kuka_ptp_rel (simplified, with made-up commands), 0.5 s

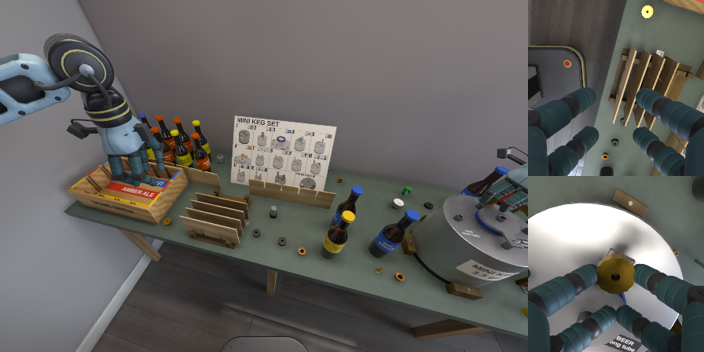R joints 107 73 -111 50 -83 90 -128, 441 -641 955, 0 0 -100, 25 -97 0, 23, tips 19 -20 131, 19 19 130, -19 7 127, -19 -7 126. L joints 122 60 -103 107 -71 99 46, 438 262 1072, 0 0 -100, 100 0 0, 30, tips 18 23 131, 19 -23 131, -19 -23 131, -19 23 131. Torso joints 667. Base. Head 0 45. Camera 134 -1 1369, 71 0 -71, 0 -100 0

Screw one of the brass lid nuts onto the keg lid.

R: PTP_REL {A1 2.44, A2 -0.46, A3 -3.29, A4 3.15, A5 1.07, A6 -0.61, A7 62.95}
R: GRIP(8.1)
L: GRIP(31.0)
